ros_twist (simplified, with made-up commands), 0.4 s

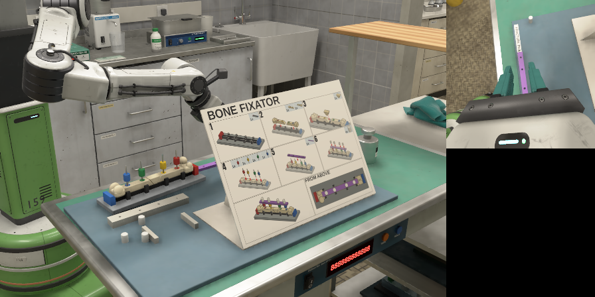R 688 244 125, 13 65 -75, 98 -18 1, 34. Base. Camera 1583 -734 599, -63 68 -38, 73 68 0

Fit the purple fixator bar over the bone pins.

twist: {linear: {x: -0.015, y: 0.011, z: -0.110}, angular: {x: 0.00, y: 0.00, z: 0.00}}
gripper: {position: 0.034}
cmd_vel: {linear: {x: 0.000, y: 0.000}, angular: {z: 0.000}}
